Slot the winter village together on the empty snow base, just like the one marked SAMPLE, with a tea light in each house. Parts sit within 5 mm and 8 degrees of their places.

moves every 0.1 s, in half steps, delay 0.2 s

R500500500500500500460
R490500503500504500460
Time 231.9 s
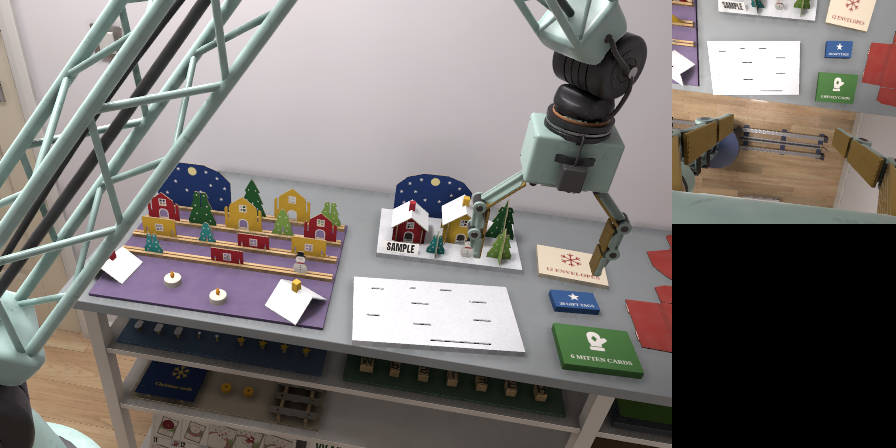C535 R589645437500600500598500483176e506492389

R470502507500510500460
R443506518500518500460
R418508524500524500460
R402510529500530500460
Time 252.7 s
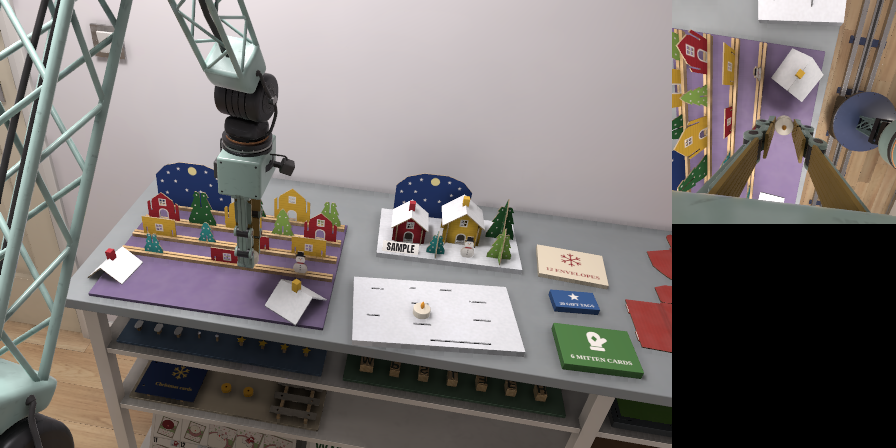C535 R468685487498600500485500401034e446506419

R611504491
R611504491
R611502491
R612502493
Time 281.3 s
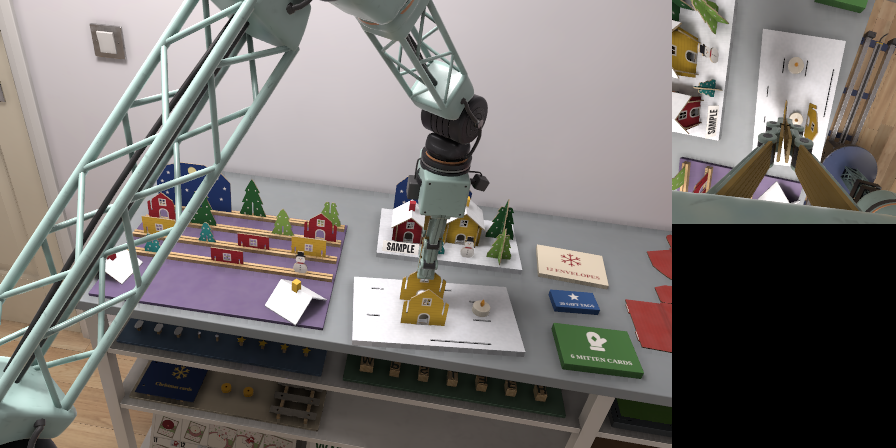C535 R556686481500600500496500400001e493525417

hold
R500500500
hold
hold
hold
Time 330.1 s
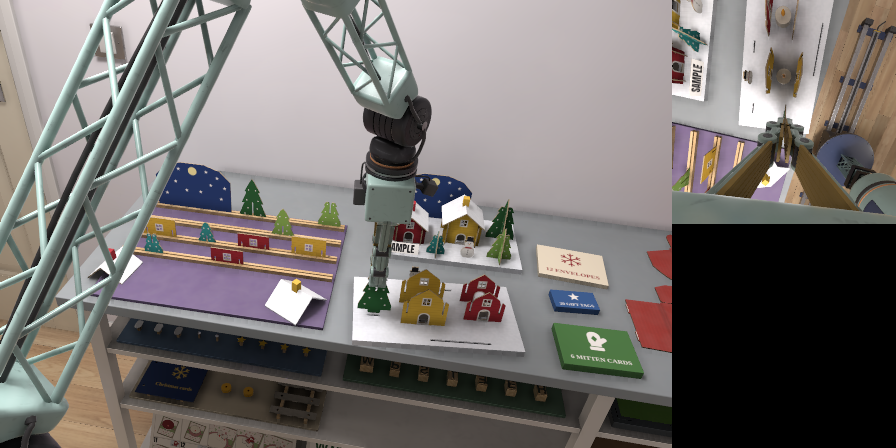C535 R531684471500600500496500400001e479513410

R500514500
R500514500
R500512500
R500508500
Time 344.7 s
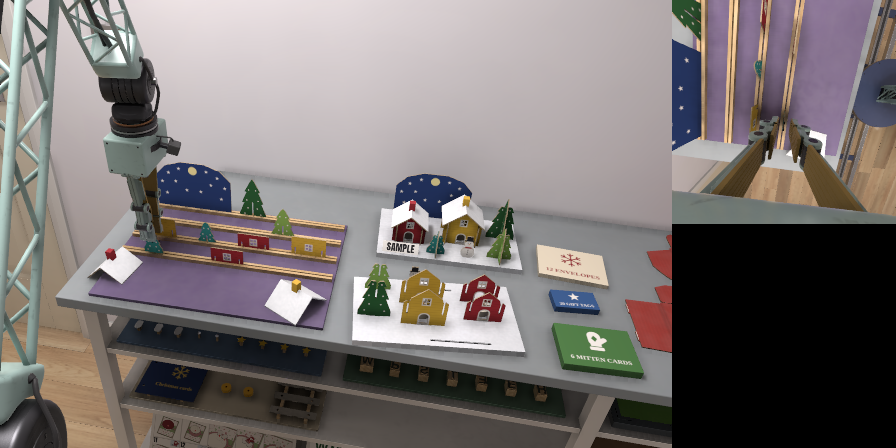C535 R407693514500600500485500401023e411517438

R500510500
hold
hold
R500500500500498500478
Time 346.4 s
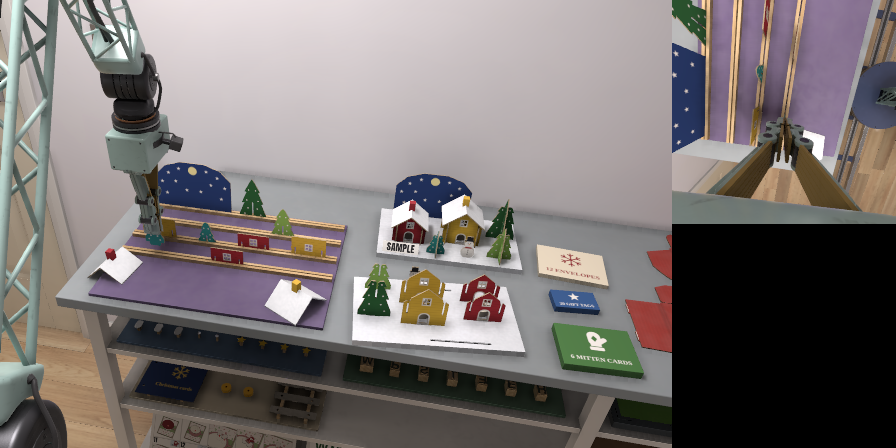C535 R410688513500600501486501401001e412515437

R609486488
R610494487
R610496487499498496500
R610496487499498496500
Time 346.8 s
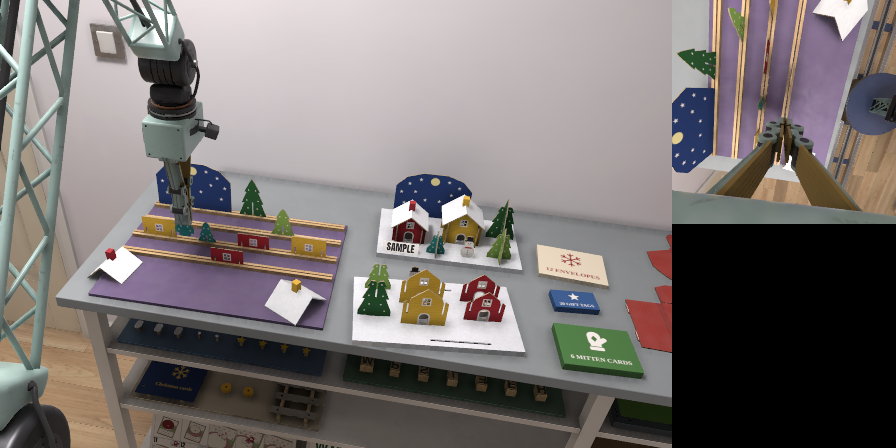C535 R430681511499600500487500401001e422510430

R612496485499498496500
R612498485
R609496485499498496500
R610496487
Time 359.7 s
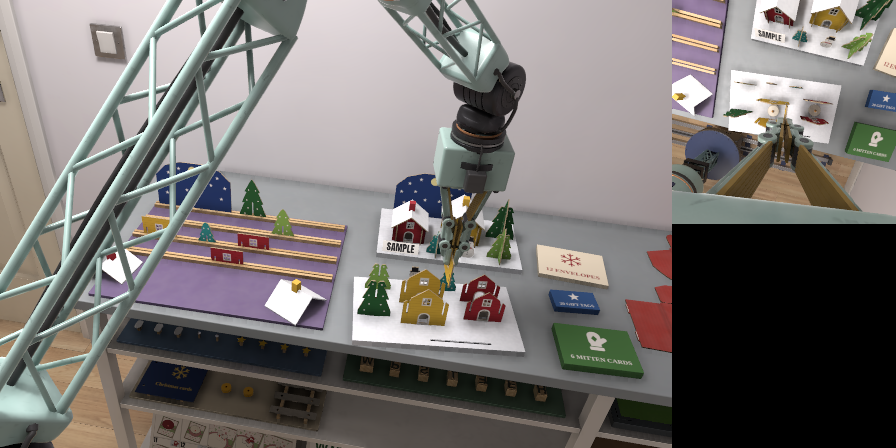C535 R565671473499600500600501496001e493519407

R498514501
R500504500500500500500
hold
hold
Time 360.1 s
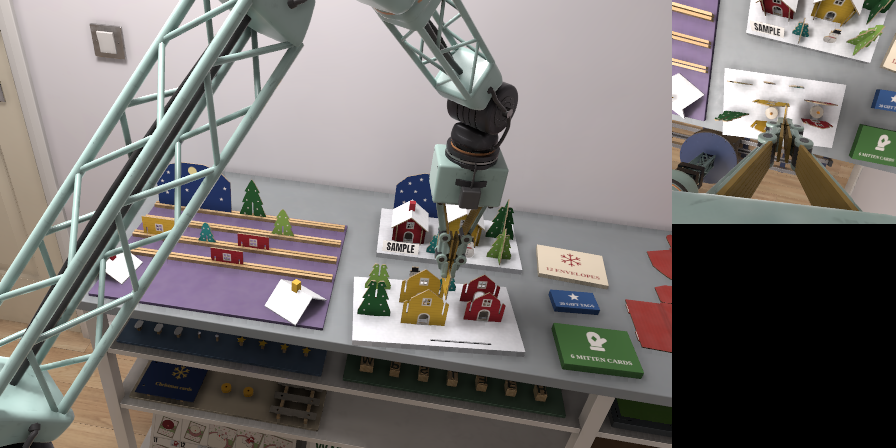C535 R565677473500600500600500496001e495521409

hold
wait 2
R501504502
R501508502500498500500
R501512502
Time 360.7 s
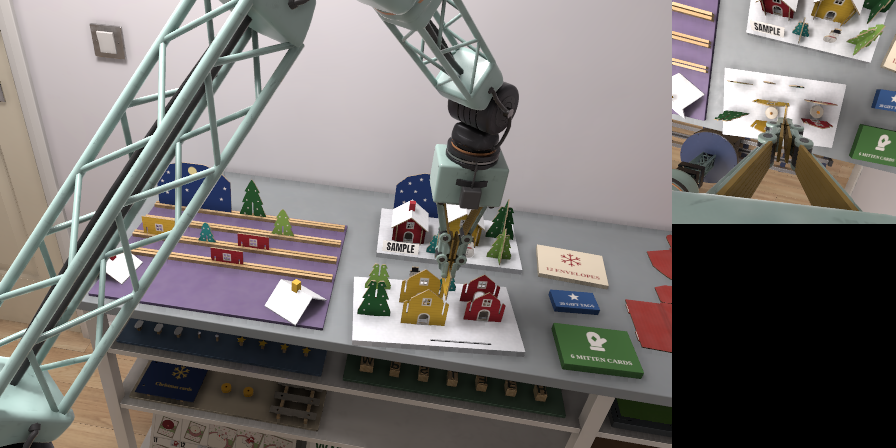C535 R565677473500600500600500496001e495521409

R500516500
R500522500
R500526500
R500528500
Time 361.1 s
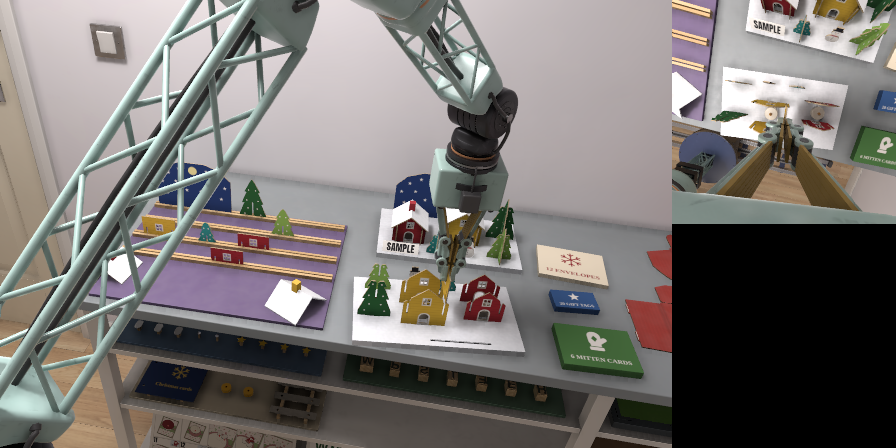C535 R565680473500600500600500497001e496523410

R500528500
R500528500
R500526500
R499524498
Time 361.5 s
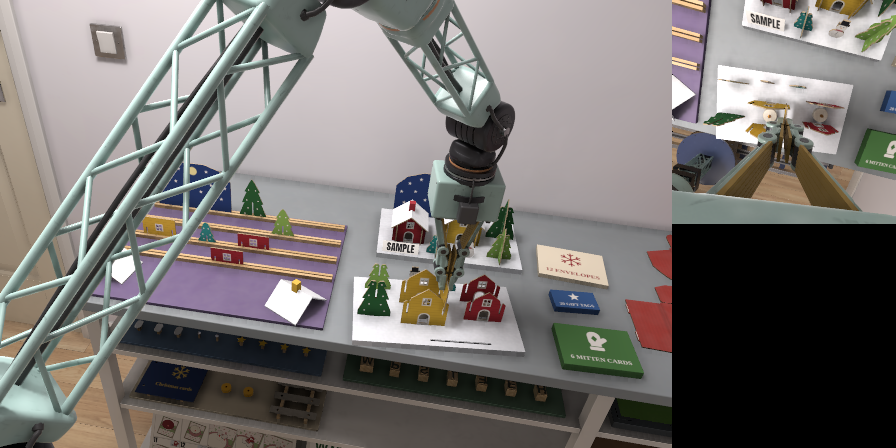C535 R565686473500600500600500497001e498525412

R500522500
R500522500
R500522500
R500520500
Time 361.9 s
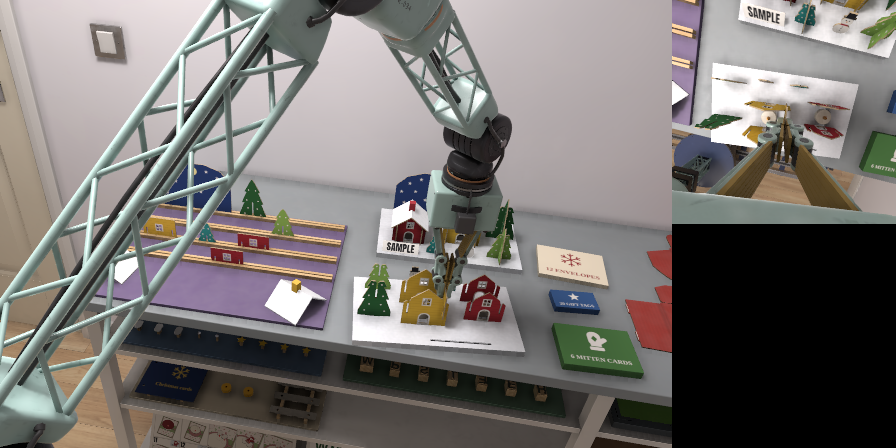C535 R565691473500600500600500497001e500528414

R500518500
R500516500
R500512500
hold
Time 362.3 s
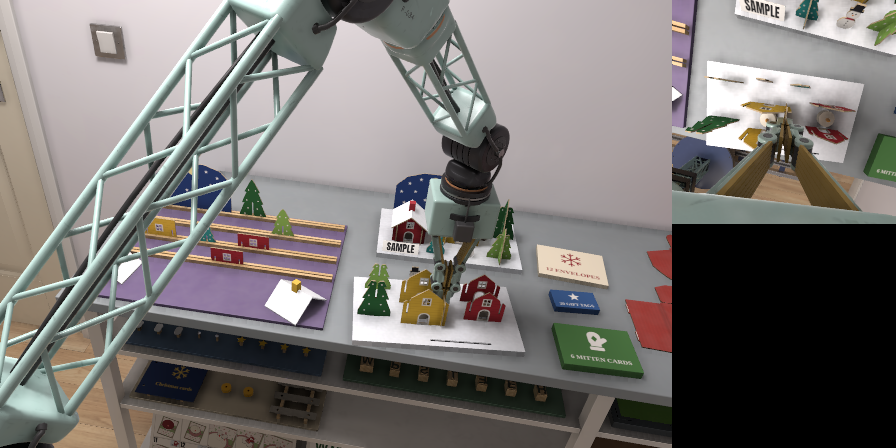C535 R565695473500600500600500497001e501530415

hold
R500502500500500500511
hold
hold
hold
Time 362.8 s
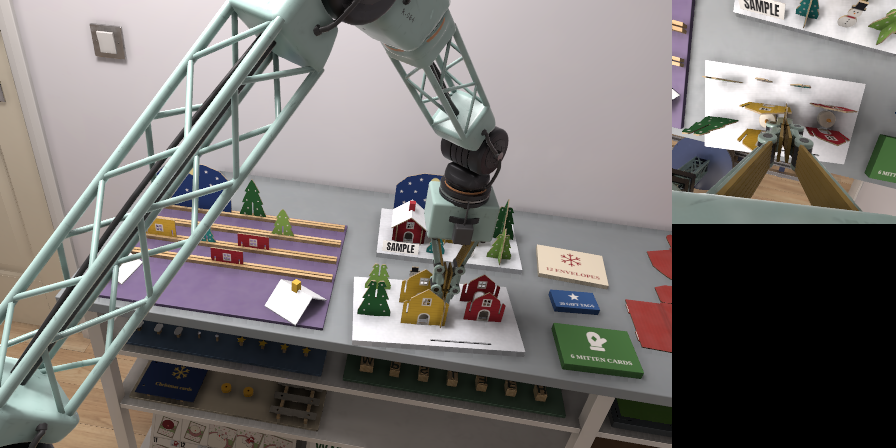C535 R565696473500600500600500497001e502530416

hold
hold
hold
hold
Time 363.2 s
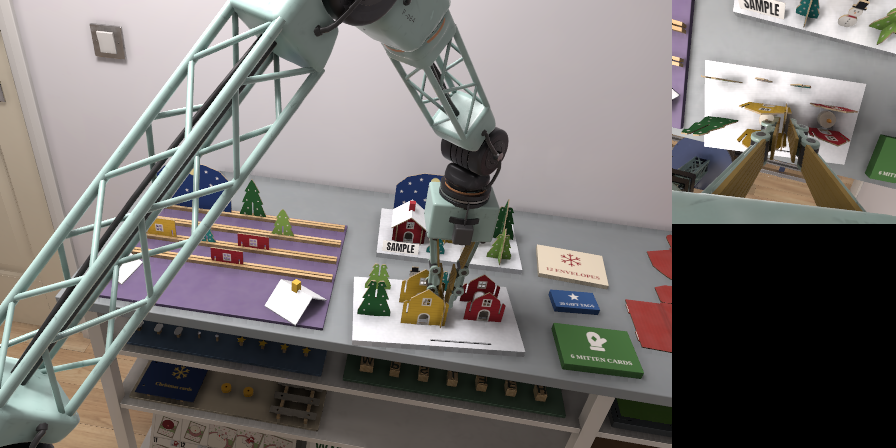C535 R565696473500600500600500497017e502530416

R500480500
R500458500
R496428501
R488414504500498500505
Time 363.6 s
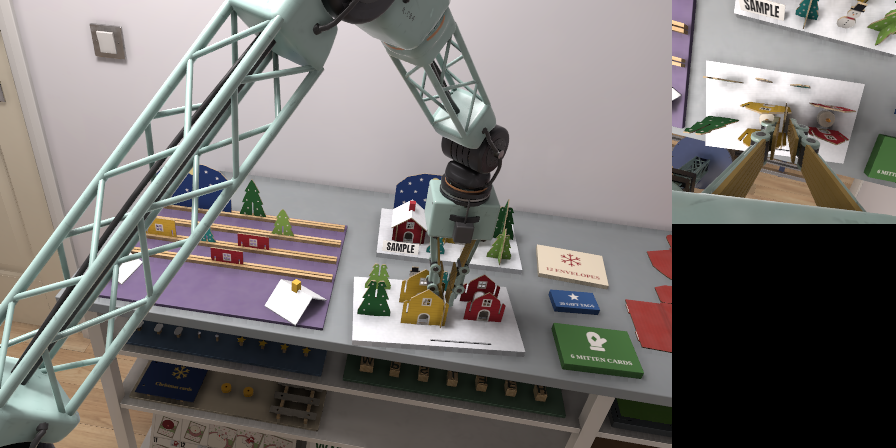C535 R565694473500600500600500497017e502530415

R464412512500490500500
R441426522498484501500
R417456533498478501500
R402484536498474501500
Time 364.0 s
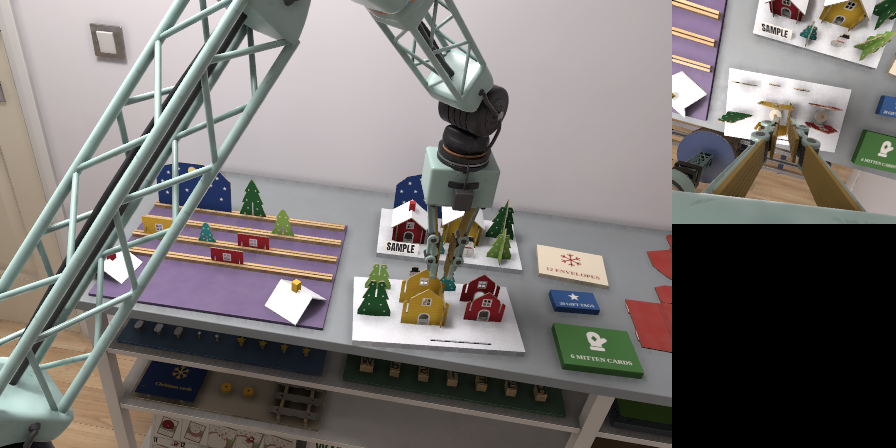C535 R560677475501600501600499501022e494521410

R395504537498472501500
R396508538500472503500
R396508538500472503500
R395510537500472503500
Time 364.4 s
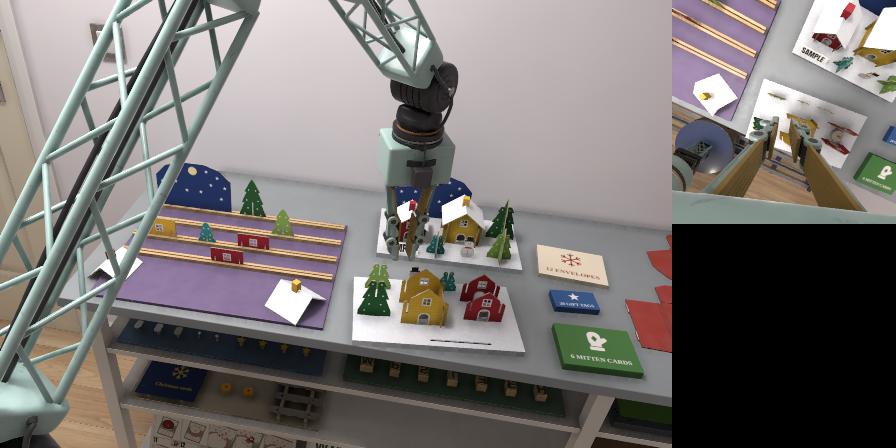C535 R540673482502600500598499520022e481515412

R395510537500472503500
R395508537501472504500
R396508538501474504500
R396508538501474504500
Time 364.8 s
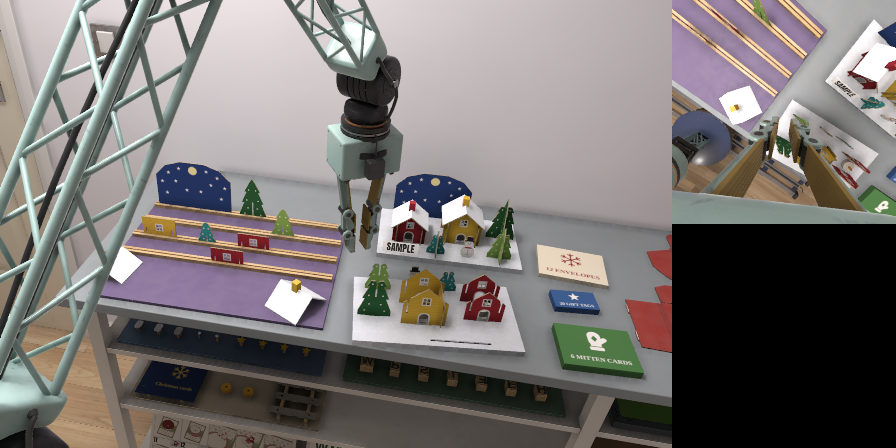C535 R518675490502600500592498539022e469512416

R396508538501472504500
R397508536501472504500
R397510536500472503500
R396510538500472503500
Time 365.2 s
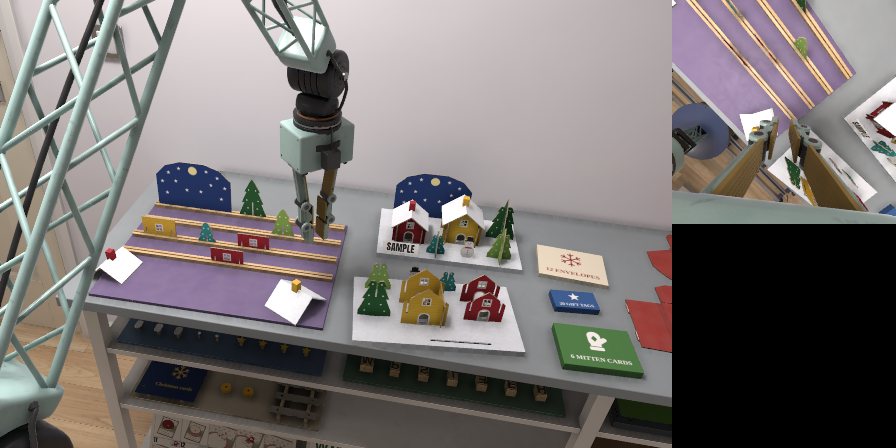C535 R496677498501600500582499557022e458511421

R396510538501474504500
R396508538501474504500
R398508537502472503500
R396508539502472503500
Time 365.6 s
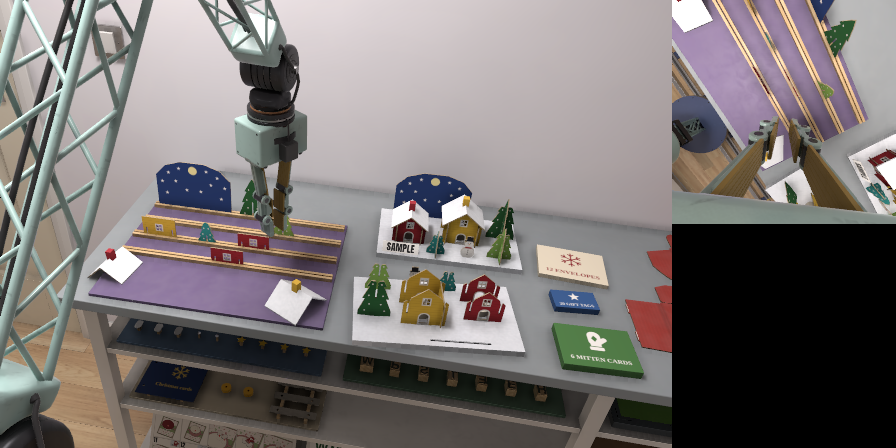C535 R474679506501600499569500572022e447511426

R395508537501474504500
R396508538501474504500
R396510538501472504500
R396508538501472504500
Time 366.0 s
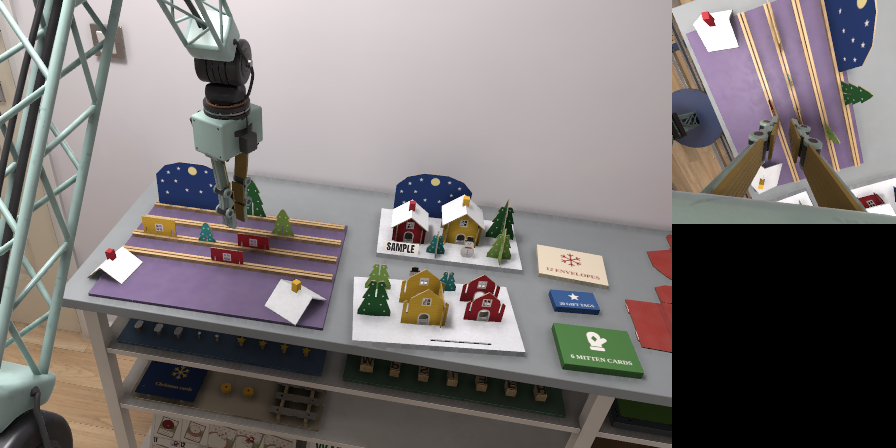C535 R452680514501600499553500585022e436513431

R396510538502472503500
R398508537502472503500
R397508536502474503500
R399510536501474504500
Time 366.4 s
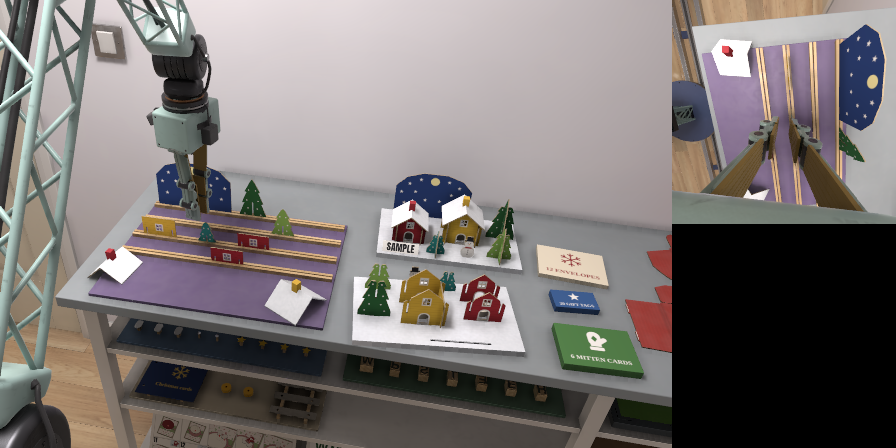C535 R430682522501600500535500594022e424516437

R414514532500478503500
R437520525501482502500
R461524515502490503500
R484524505
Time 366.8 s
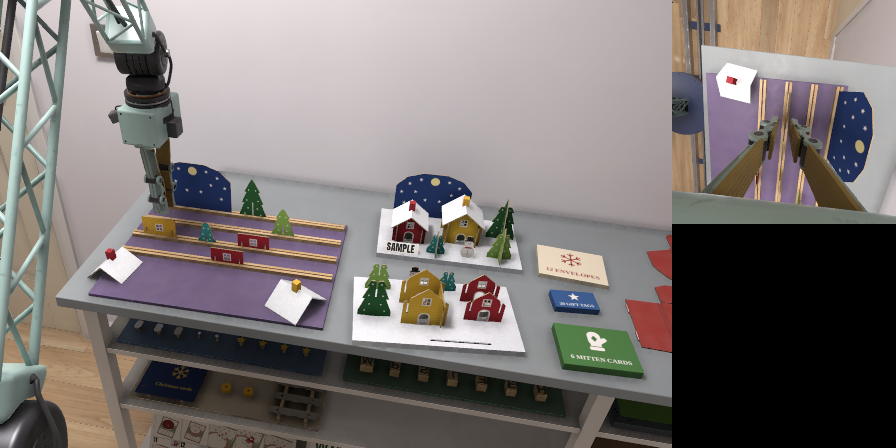C535 R410684529502600499518501598022e413520442

R498516501
hold
hold
hold
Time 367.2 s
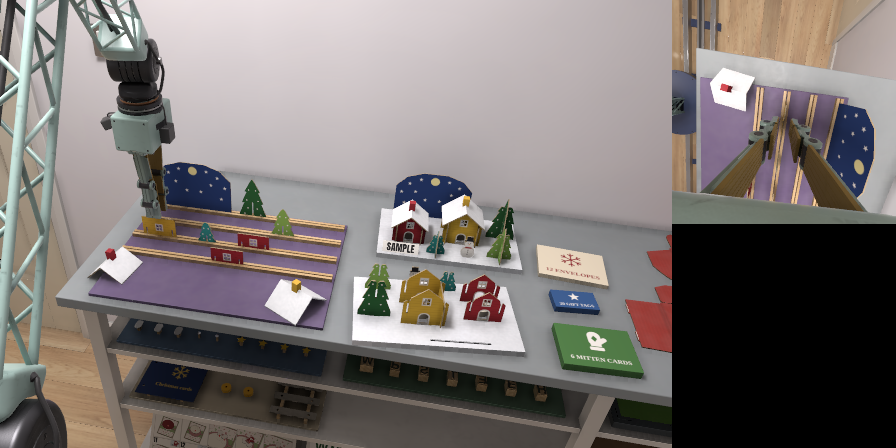C535 R407689530501600500515500599022e410522445

hold
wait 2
R498512501
R498524501
R498534501
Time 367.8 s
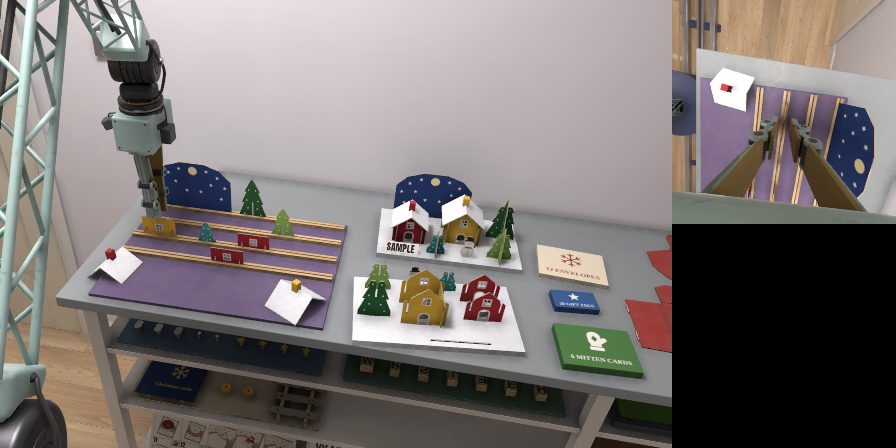C535 R407688530500600500515500599022e411522445

R500534500
R500530500
R500520500
R500510500501498502500
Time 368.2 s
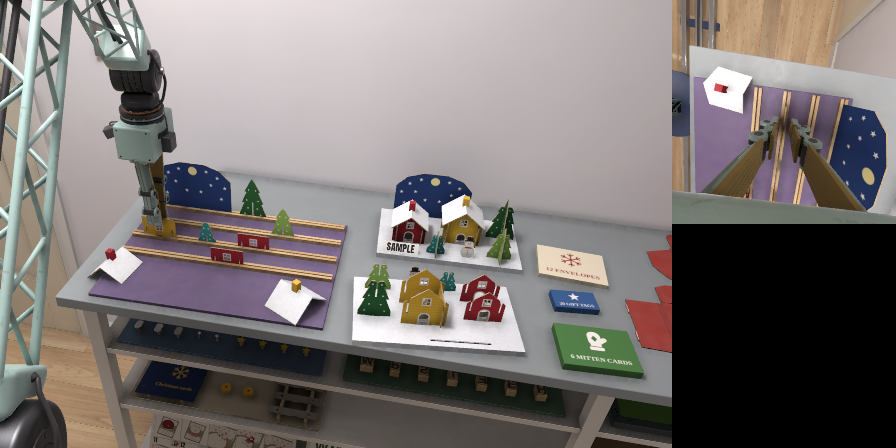C535 R407695530500600500515500599022e410525448

hold
R500500500500500500500
R500498500500500500478
R500500500500500500500
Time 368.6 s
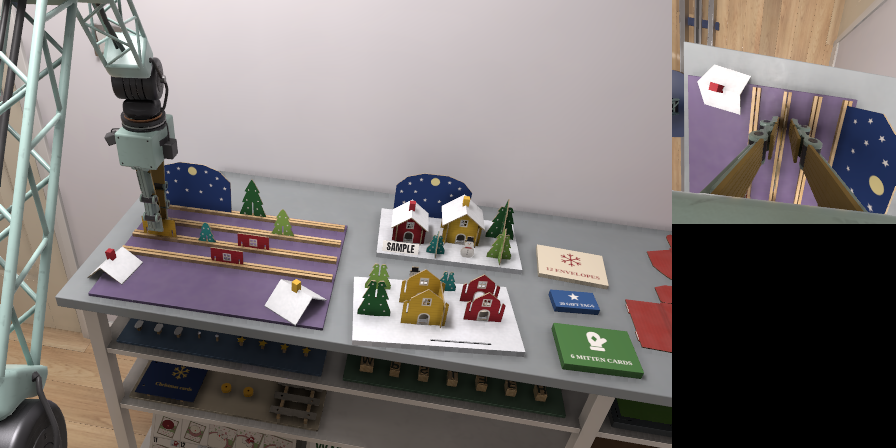C535 R407698530500600500514500599022e411527450

hold
hold
hold
hold
